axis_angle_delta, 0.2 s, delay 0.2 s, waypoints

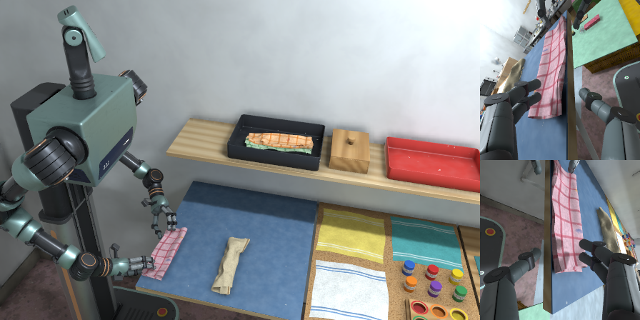R 208 -81 791, 58 61 -54, 69 -1 72, 58, tips 0 -38 146, 12 37 146, -12 37 146. L 206 114 790, 49 -75 -45, -68 0 -73, 58, tips 0 38 145, 12 -37 147, -12 -37 146. Base. Camera 747 -1020 1975, -18 81 -56, 97 23 2

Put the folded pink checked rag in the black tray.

right position: 0.7 0.1 -1.0; rotation: -0.04 1.00 0.00 5.6; gripper: 4.6; thumb: 0.0 0.6 0.0; index: 0.0 -0.5 0.0; middle: 0.0 -0.5 0.0
left position: 0.7 0.0 -1.0; rotation: 0.03 1.00 0.00 5.5; gripper: 4.6; thumb: 0.0 -0.6 0.0; index: 0.0 0.6 0.0; middle: 0.0 0.6 0.0
base: 0.0 0.0 0.0
